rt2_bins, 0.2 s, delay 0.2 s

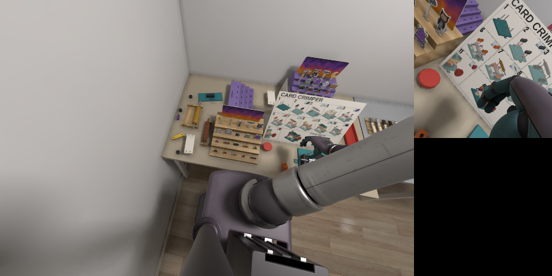R 357 -259 172, -1 0 -100, 95 32 -1, 46, tips 14 16 124, 23 78 125, 6 78 125, -10 41 66, -21 39 60. Base. Camera 1 164 881, 42 8 -90, 19 -98 0

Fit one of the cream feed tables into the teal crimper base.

0 126 165 139 129 128 150 112 128 128 128 128 128 128 128 128 128 128 128 128 128 128 128 128 128 128
